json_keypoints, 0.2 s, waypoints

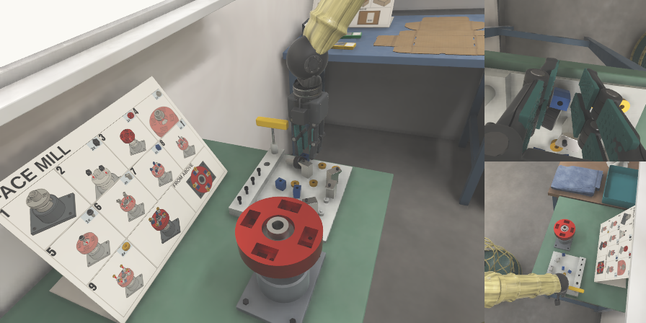R 740 -220 45, 0 0 -100, -94 34 0, 26. Base. Camera 658 434 522, 30 -73 -61, -95 -28 -14
{"arm": {"points": [740.3, -219.3, 165.2, 761.6, -227.6, 45.2, 718.2, -211.9, 45.3]}, "base": [0.0, 0.0, 0.000]}

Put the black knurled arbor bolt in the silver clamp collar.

{"arm": {"points": [740.3, -218.7, 165.1, 750.1, -222.9, 45.0, 729.6, -215.5, 45.1]}}
